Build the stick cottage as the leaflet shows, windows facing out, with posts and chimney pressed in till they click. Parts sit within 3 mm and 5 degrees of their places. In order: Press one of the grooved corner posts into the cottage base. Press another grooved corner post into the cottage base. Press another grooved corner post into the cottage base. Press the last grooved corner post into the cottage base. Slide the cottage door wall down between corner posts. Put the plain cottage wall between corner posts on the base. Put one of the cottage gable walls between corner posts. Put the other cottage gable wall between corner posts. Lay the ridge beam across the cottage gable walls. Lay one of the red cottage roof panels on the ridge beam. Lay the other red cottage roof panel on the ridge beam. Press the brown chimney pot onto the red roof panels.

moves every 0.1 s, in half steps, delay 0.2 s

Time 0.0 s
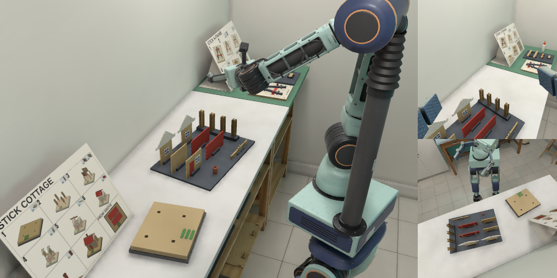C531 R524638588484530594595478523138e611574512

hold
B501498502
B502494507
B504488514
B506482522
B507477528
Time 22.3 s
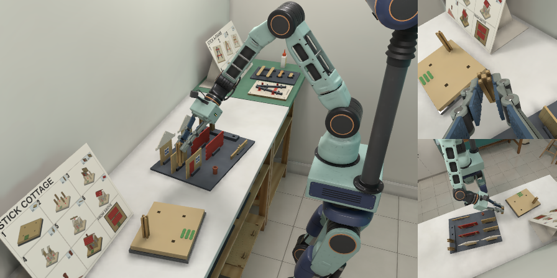C531 R479706570448563442426502568017e561594576

R458534408501464502500
R457536409500464500500
R457536414502466499500
R458538423503468501500
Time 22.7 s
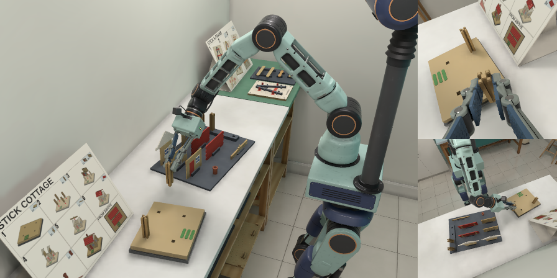C531 R471712551464563431412501547017e551601573

R468532440501474502500
R478526460500482500500
R490514480
R497504495
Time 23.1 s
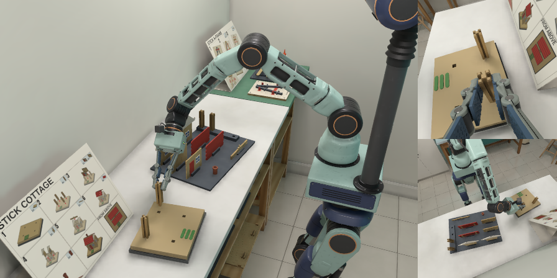C531 R464720536482564426403502525017e539614569

hold
hold
R500510500
R498518501498498501500
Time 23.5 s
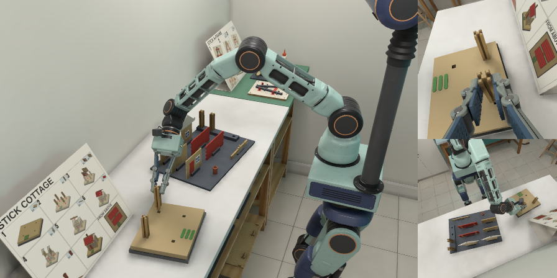C531 R463721535483564425403502524017e537617568

R498520501
R498516501
R500514500
R500518500
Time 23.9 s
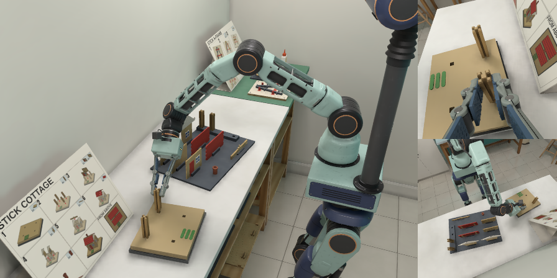C531 R463725535483563425403502523017e536619569

R500518500
R500518500
R500520500
R499526498
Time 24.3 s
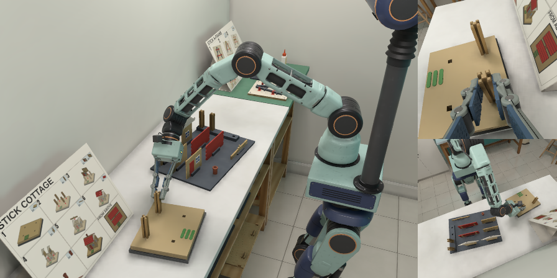C531 R463727535483563424403501523017e535621570

R499528498
hold
hold
hold
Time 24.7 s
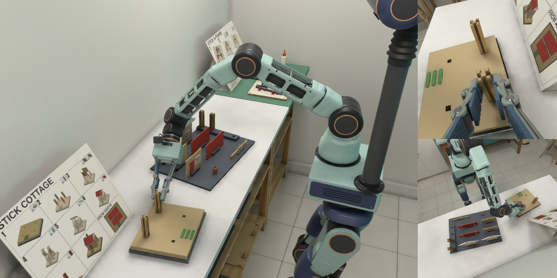C531 R463729535482562424403501523018e534623571

R500510500
R500504500
R500498500
R500494500
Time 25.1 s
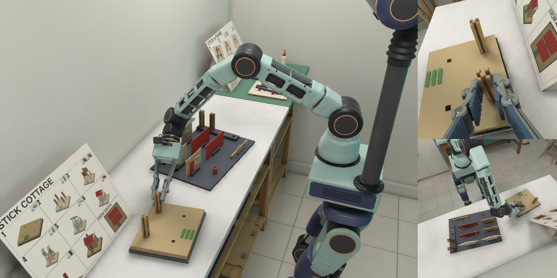C531 R463729535483563424403501523017e535622570

hold
hold
R498494501500500500512
hold
